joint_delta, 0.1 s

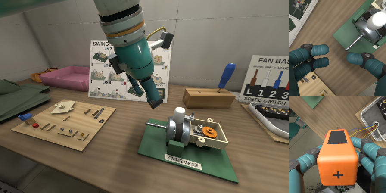R joints 89 100 -58 125 -67 96 -83, 335 -332 327, -1 0 -100, 67 -74 0, 36, tips 0 -26 145, 12 26 146, -12 26 146. L joints 74 42 -63 122 -124 87 -58, 417 23 149, 34 -19 -92, -83 -53 -19, 26, tips 0 22 129, 12 -21 131, -12 -21 131. Torso joints 473. Base. Head 5 32. Camera 197 8 287, 84 8 -53, 9 -100 0

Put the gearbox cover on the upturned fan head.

R501499500499500502501485t500530487i500475491m500475490 L451533532528466511643501t500500500i500501500m500500500 E500500
